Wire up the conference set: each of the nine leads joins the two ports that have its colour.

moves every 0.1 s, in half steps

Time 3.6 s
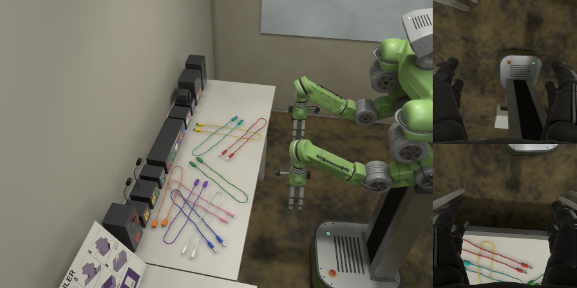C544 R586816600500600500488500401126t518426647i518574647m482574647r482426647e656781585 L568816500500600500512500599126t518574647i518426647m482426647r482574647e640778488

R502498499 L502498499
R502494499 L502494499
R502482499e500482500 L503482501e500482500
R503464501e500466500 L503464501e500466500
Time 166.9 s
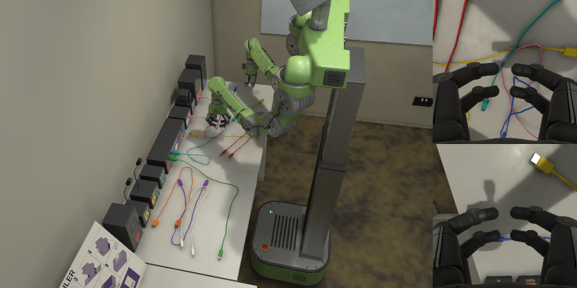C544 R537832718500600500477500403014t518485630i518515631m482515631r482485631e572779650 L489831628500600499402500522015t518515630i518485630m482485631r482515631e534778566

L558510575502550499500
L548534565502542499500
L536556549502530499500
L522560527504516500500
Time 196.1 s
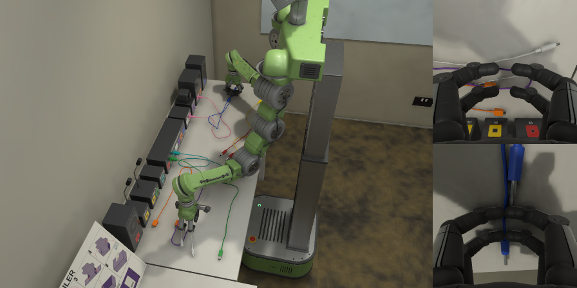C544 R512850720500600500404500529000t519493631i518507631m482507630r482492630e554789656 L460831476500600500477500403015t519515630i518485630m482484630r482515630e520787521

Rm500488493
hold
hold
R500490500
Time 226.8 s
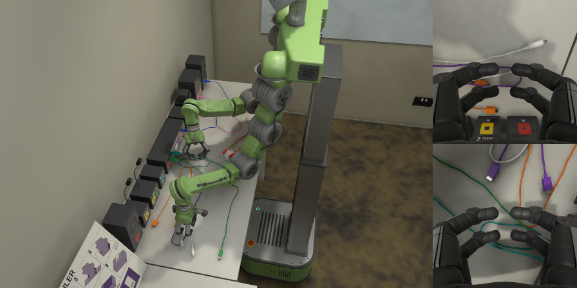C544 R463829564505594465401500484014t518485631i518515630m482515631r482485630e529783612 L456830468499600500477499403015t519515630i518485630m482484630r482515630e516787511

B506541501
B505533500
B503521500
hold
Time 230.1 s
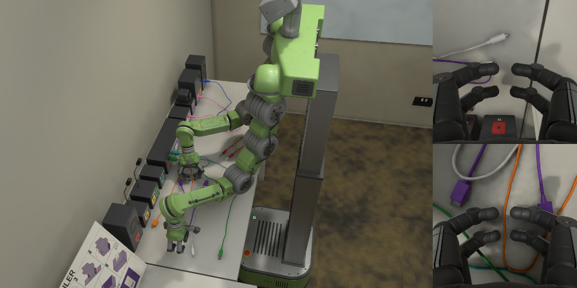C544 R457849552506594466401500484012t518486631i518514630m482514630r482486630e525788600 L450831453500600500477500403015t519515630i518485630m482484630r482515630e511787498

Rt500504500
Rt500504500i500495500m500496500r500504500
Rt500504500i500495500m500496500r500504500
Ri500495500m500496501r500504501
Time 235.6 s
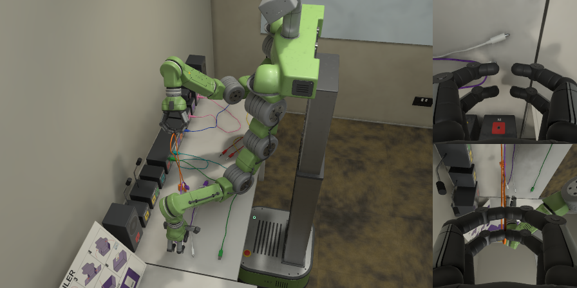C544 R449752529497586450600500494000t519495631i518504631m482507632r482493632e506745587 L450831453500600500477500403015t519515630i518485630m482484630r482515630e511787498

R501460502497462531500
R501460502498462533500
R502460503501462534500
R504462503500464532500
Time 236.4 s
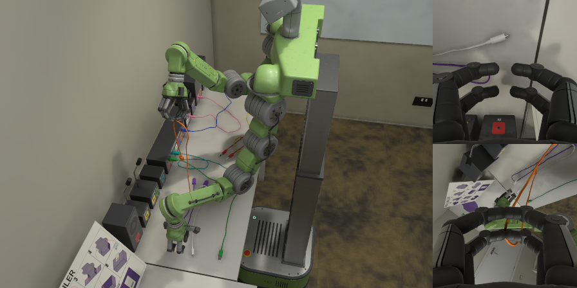C544 R448736529486582445576545547000t519495631i518504631m482507632r482493632e508738588 L450832453500600500477500403015t519515630i518485630m482484630r482515630e511787498

R507466508503462537500
R508466510504462537500
R509468511506464536500
R509474511507466533500
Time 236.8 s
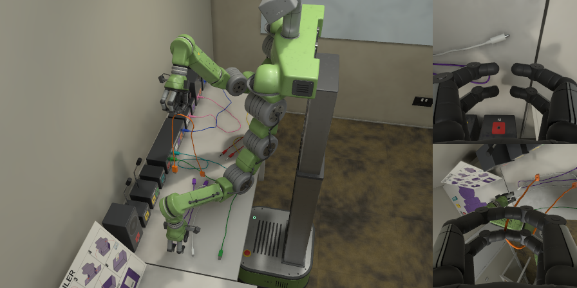C544 R449730530480580443549558565000t519495631i518504631m482507632r482493632e510735589 L450831453500600500477500403015t519515630i518485630m482484630r482515630e511787498

R509478511506468531500
R507480512507468533500
R508480514508466535500
R510482517511464535500e507502508
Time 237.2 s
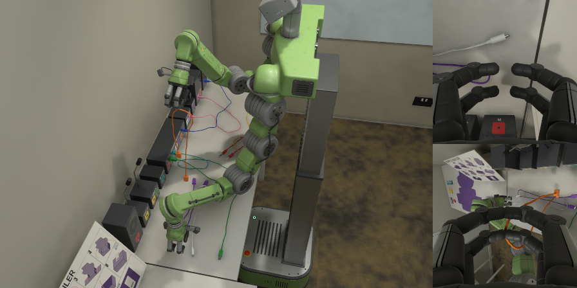C544 R450725533475578442516562577000t519495631i518504631m482507632r482493632e512735591 L450832453500600500477500403015t519515630i518485630m482484630r482515630e511787498

R509486520512462539500e505506509
R509492520513464536500e500512504 Le497500499
R508492518514466533500e501510506
R506494519514466533500e501510506 Le499496498
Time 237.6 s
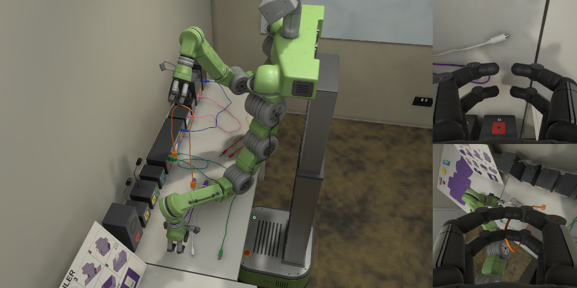C544 R451723536470576442478554581000t519495631i518504631m482507632r482493632e513737592 L450831453500600500477500403015t519515630i518485630m482484630r482515630e511787498

R507498521515464535500e503510510
R510498522516466532500e501514506 Le499498498
R510500522515468531500e502510508
R508500518513472527500e508504510
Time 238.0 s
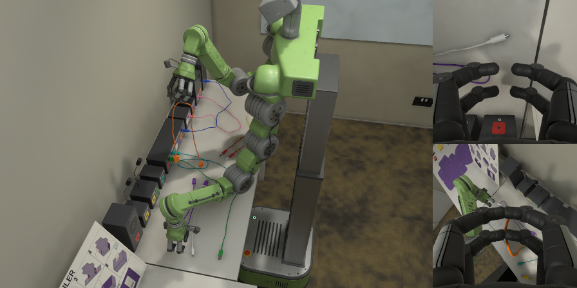C544 R452723541466574442443532575000t519495631i518504631m482507632r482493632e514739594 L450831453500600500477500403015t519515630i518485630m482484630r482515630e511787498

R506502515512478521500e508500510
R505500509506488510500e502498503
Re498498501
R503498501500500500500
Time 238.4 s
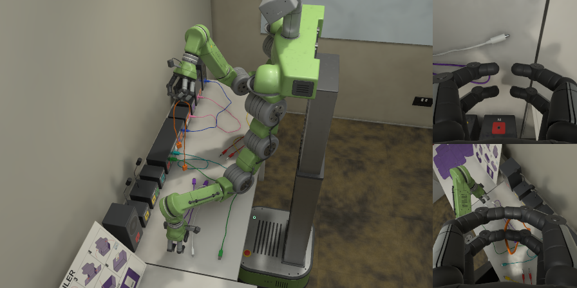C544 R453723543465574442433523570000t519495631i518505631m482507632r482493632e516740595 L450831453500600500477500403015t519515630i518485630m482484630r482515630e511787498

hold
hold
hold
hold
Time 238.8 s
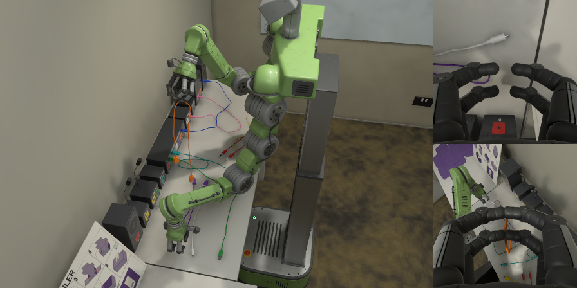C544 R453723543465574443433523570000t519495631i518504631m482507632r482493632e516740595 L450832453500600500477500403015t519515630i518485630m482484630r482515630e511787498

R506498503
hold
hold
hold
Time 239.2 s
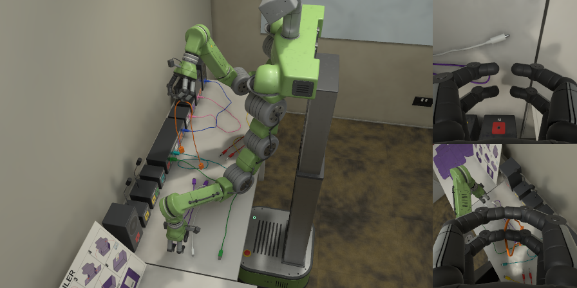C544 R453723543465574443433523570000t519495631i518505631m482507632r482493632e516740595 L450831453500600500477500403015t519515630i518485630m482484630r482515630e511787498

hold
hold
hold
hold
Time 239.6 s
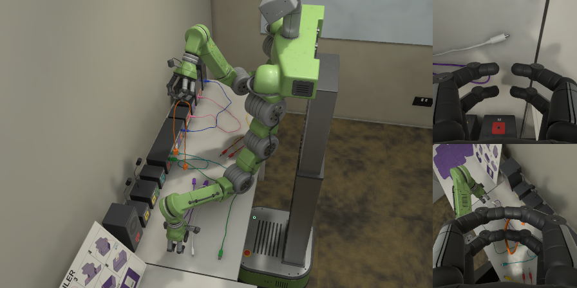C544 R453723543465574443433523570000t519495631i518505631m482507632r482493632e516740595 L450831453500600500477500403015t519515630i518485630m482484630r482515630e511787498

hold
hold
hold
hold
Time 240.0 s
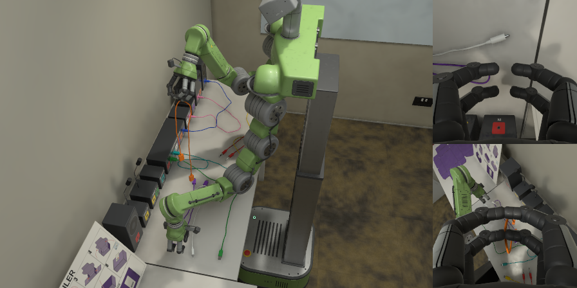C544 R453723543465574443433523570000t519495631i518505631m482507632r482493632e516740595 L450831453500600500477500403015t519515630i518485630m482484630r482515630e511787498

hold
hold
hold
hold
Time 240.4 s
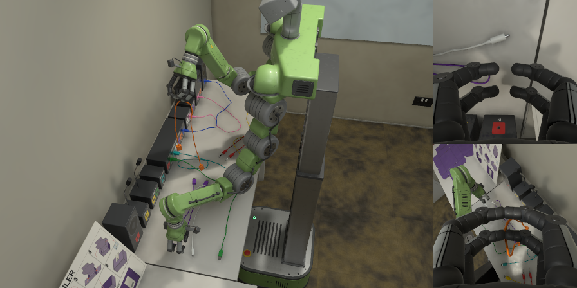C544 R453723543465574443433523570000t519495631i518505631m482507632r482493632e516740595 L450831453500600500477500403015t519515630i518485630m482484630r482515630e511787498

hold
hold
hold
hold
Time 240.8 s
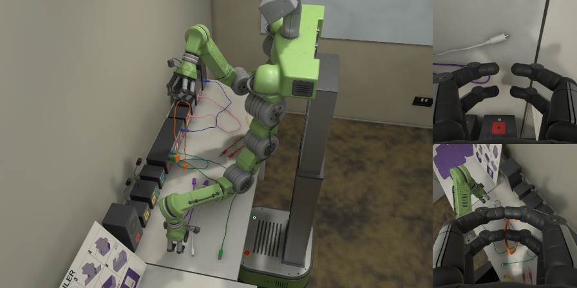C544 R453723543465574443433523570000t519495631i518504631m482507632r482493632e516740595 L450831453500600500477500403015t519515630i518485630m482484630r482515630e511787498

hold
hold
hold
hold
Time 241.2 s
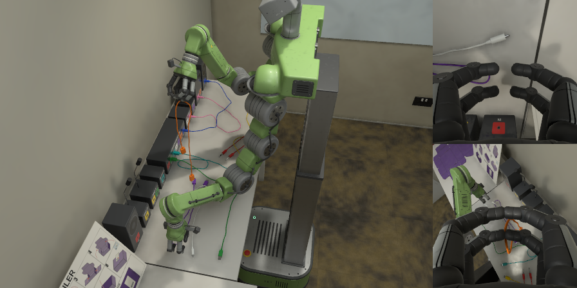C544 R453723543465574443433523570000t519495631i518505631m482507632r482493632e516740595 L450831453500600500477500403015t519515630i518485630m482484630r482515630e511787498

hold
hold
hold
hold
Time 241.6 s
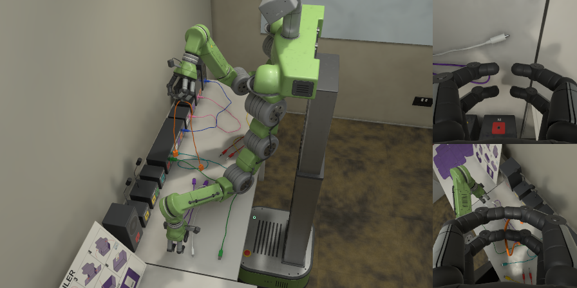C544 R453723543465574443433523570000t519495631i518505631m482507632r482493632e516740595 L450831453500600500477500403015t519515630i518485630m482484630r482515630e511787498

hold
hold
hold
hold
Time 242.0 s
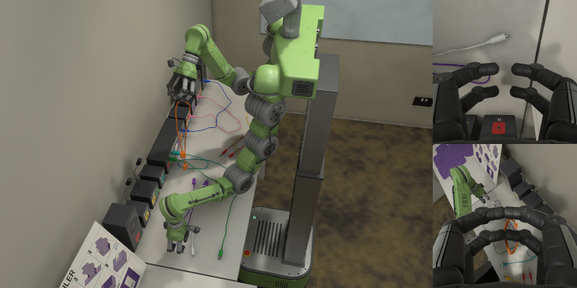C544 R453723543465574443433523570000t519495631i518504631m482507632r482493632e516740595 L450831453500600500477500403015t519515630i518485630m482484630r482515630e511787498

hold
hold
hold
hold
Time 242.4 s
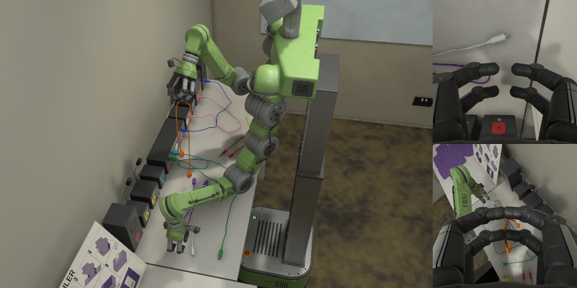C544 R453723543465574443433523570000t519495631i518504631m482507632r482493632e516740595 L450831453500600500477500403015t519515630i518485630m482484630r482515630e511787498

hold
hold
hold
hold
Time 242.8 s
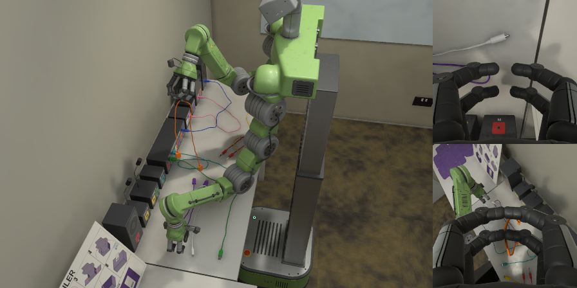C544 R453723543465574443433523570000t519495631i518505631m482507632r482493632e516740595 L450831453500600500477500403015t519515630i518485630m482484630r482515630e511787498

hold
hold
hold
hold
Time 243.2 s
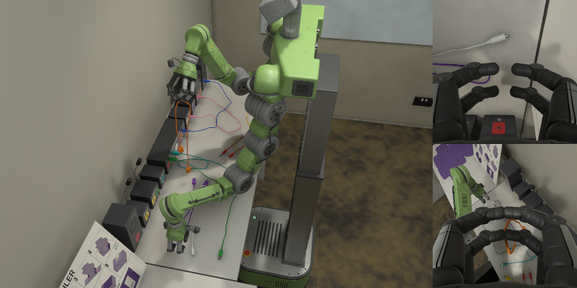C544 R453723543465574443433523570000t519495631i518504631m482507632r482493632e516740595 L450831453500600500477500403015t519515630i518485630m482484630r482515630e511787498

R491504525505518504500e499512498 Le499498498
R480508550508536510500e507520501
R479508569509546511500e518522504 Le499500498
R480506582509552511500e522520506 Le499496498
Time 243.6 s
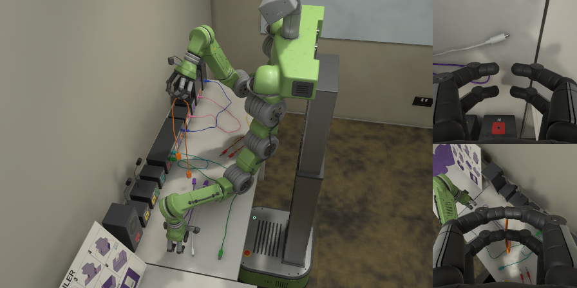C544 R449725552450574455449516584000t519495631i518505631m482507632r482493632e518743596 L450832453500600500477500403015t519515630i518485630m482484630r482515630e511787498

R483502592509556511500e519522505 Le500494500
R490500597507558512500e521524504 Le500494500
R496498603507558512500e519524505
R502498606507558512500e516522505 Le497500499
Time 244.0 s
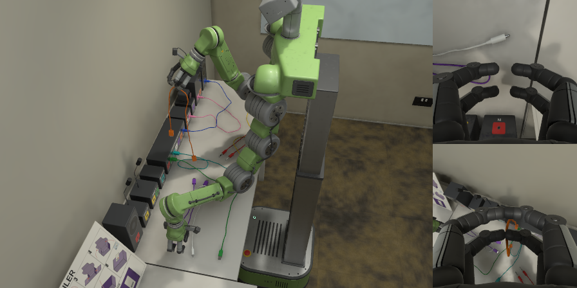C544 R445725573430570484486509599000t519495631i518505631m482507632r482493632e522749598 L451832453500600500477500403015t519515630i518485630m482484630r482515630e511786498

R506496602506554510500
R512496596505550509500
R520496606505554509500
R527494613508558510500
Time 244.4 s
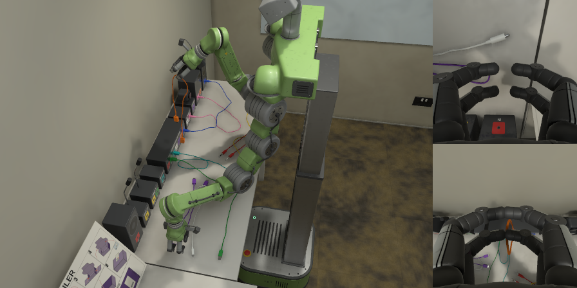C544 R447724596425565514524507597000t519495631i518505631m482507632r482493632e527752600 L450831453500600500477500403015t519515630i518485630m482484630r482515630e511786498

R531494609507554508500
R529496598506548506500
R530498591507546505500
R534498589507548505500
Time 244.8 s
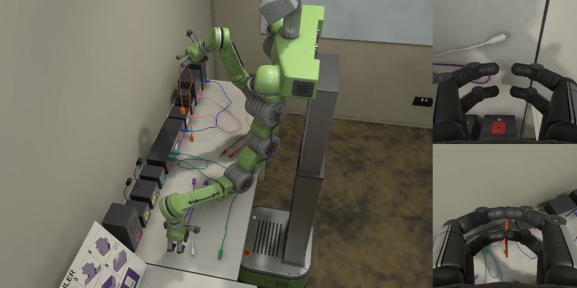C544 R454723618433560543557505582000t519495631i518505631m482507632r482493632e530754603 L450831453500600500477500403015t519515630i518485630m482484630r482515630e511786498

R540500597509552504500
R544500604511556503500
R544502604512556500500e502498508 Le497508499
R545502601512556498500
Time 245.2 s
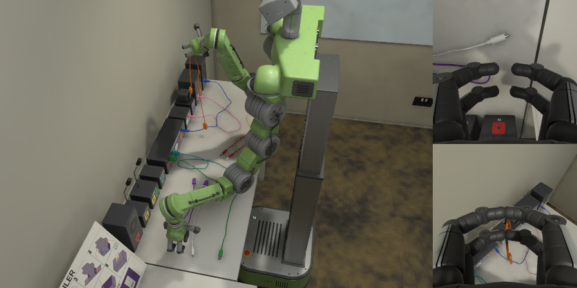C544 R463723640454554570584502554000t519495631i518505631m482507632r482494632e532754606 L451832453500600500477500403015t519515630i518485630m482484630r482515630e511787498

R544504595511554496500
R542506591511552496500
R539506590512550493500
R540506592511548491500
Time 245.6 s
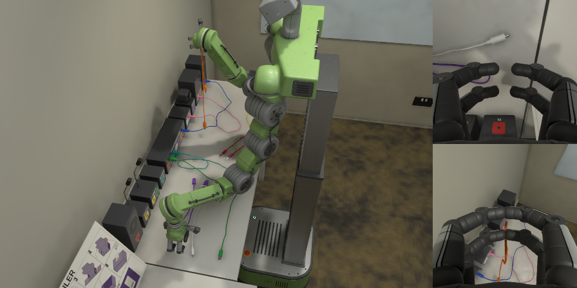C544 R472724660486549586598496519000t519495631i518505631m482507632r482494632e530753610 L450832453500600500477500403015t519515630i518485630m482484630r482515630e510787498

R546506598511548491500
R550506605509550491500
R550502602506546490500
R551500595503538494500
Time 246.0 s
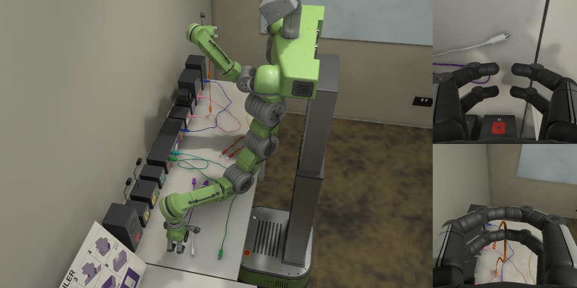C544 R483725681520544588598488483000t519495631i518505631m482507632r482494632e525752618 L450831453500600500477500403015t519515630i518485630m482484630r482515630e511787498

R555500591500534496500
R559500586498530497500
R558500580496526497500
R556498572496522500500
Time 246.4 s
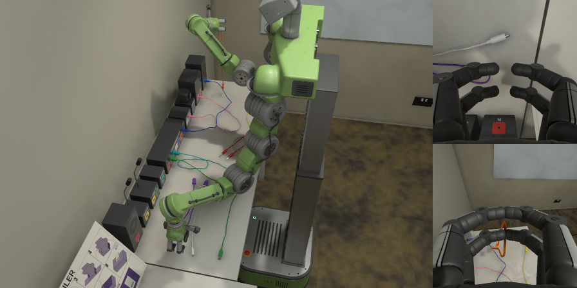C544 R495726699541544580591485461000t519495631i518505631m482507632r482494632e523750627 L450831453500600500477500403015t519515630i518485630m482484630r482515630e511787498

R561498572493520499500
R568498577493520499500
R573500578491520500500
R576500574489516501500
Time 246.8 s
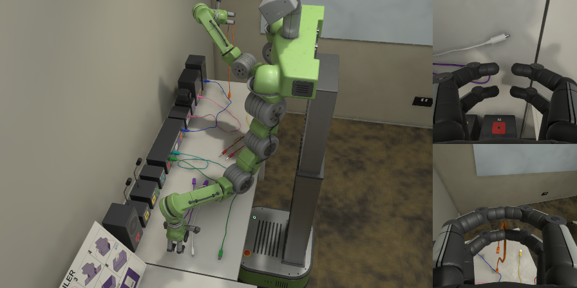C544 R510726714553548570584483448000t519495631i518505631m482507632r482494632e524747638 L450831453500600500477500403015t519515630i518485630m482484630r482515630e511787498

R582502573487514501500
R587502573484512500500
R584502565483506498500
R576504554480500497500
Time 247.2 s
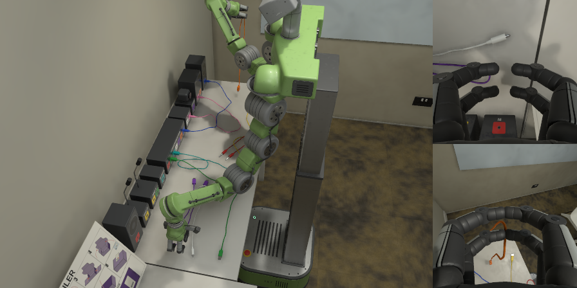C544 R527726729559556559579476443000t519495631i518505631m482507632r482494632e528743649 L450831453500600500477500403015t519515630i518485630m482484630r482515630e511787498

R566506544474488494500
R550508532467474491500
R516516507467462486500
R481528486469456485500
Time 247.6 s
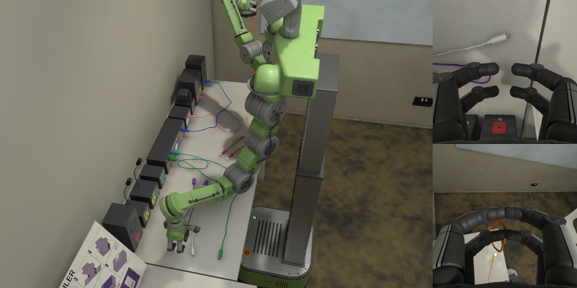C544 R537729735554565554584459465000t519495631i518505631m482507632r482494632e534740653 L451831453500600500477500403015t519515630i518485630m482484630r482515630e510787498

R459540472471458484500
R454554466473462485500
R451576461472466486500
R453592457471468484500
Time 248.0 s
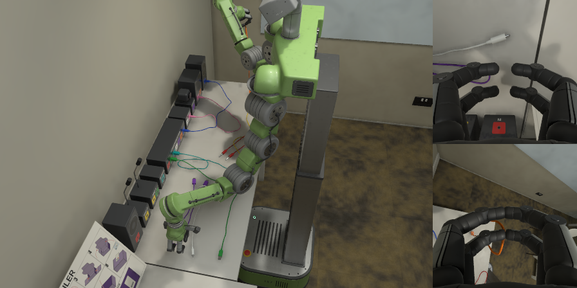C544 R526742729545571554584446500000t519495631i518505631m482507632r482494632e535744646 L450831453500600500477500403015t519515630i518485630m482484630r482515630e510787498

R459600454471472484500
R467598454473478488500
R473590456475482489500
R478580457478484489500
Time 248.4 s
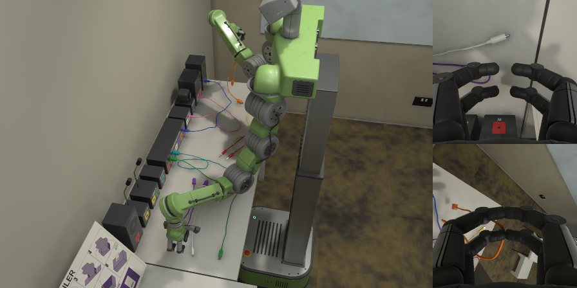C544 R519761720544576549577440524000t519495631i518505631m482507632r482494632e536750638 L450831453500600500477500403015t519515630i518485630m482484630r482515630e510787498

R480580452477484492500
R479586445476482493500
R479580445477482492500
R477572446477482492500
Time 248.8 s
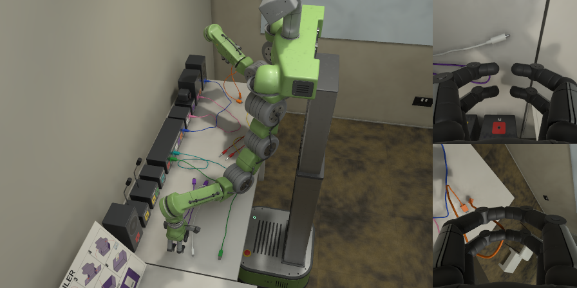C544 R513781707543580540567441546000t519495631i518505631m482507632r482494632e539755632 L450831453500600500477500403015t519515630i518485630m482484630r482515630e510787498

R471568440478480494500
R463566434477478497500
R458558432478480501500
R455554431477482504500
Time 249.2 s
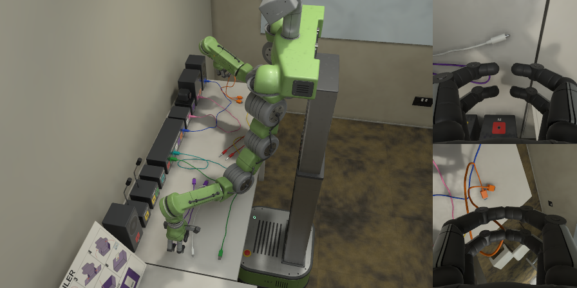C544 R504795693540585534556448564000t519495631i518505631m482507632r482494632e539758627 L450831453500600500477500403015t519515630i518485630m482484630r482515630e510787498

R457552430481490506500
R461552430484498509500
R467556429485508511500
R474558430488518511500
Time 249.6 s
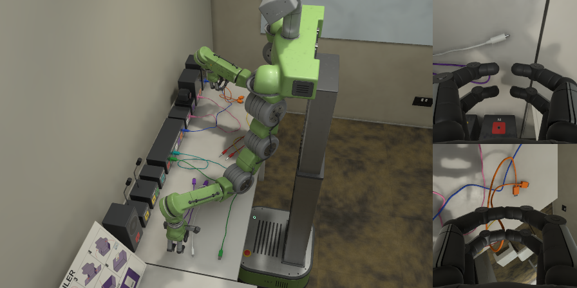C544 R495807678535591524557459571000t519495631i518505631m482507632r482494632e539762624 L450831453500600500477500403015t519515630i518485630m482484630r482515630e510787498

R477562430495528512500e502520487
R480566431498536513500e504522486 Le500496500
R483564436502544512500
R485558444505550513500
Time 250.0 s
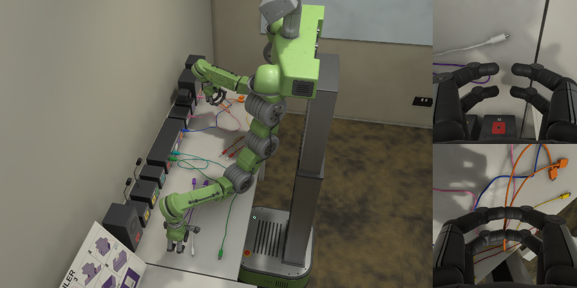C544 R490821662532594514577465554000t519495631i518505631m482507632r482494632e540768621 L450831453500600500477500403015t519515630i518485630m482484630r482515630e511787498

R487548452507556512500e502526495
R491544459508562510500e502524495 Le500496500
R496534468508560510500
R498524476507550508500
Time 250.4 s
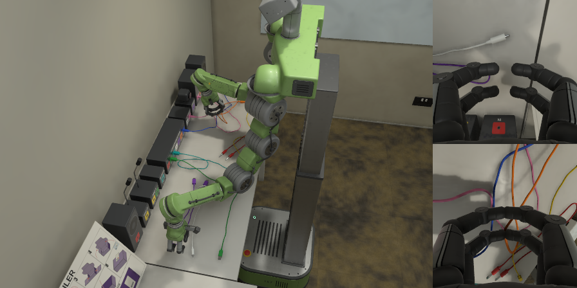C544 R487831653530595507594470515000t519495631i518505631m482507632r482494632e540774620 L450832453500600500477500403015t519515630i518485630m482484630r482515630e511786498

R500512488505530504500
R503504496
hold
hold
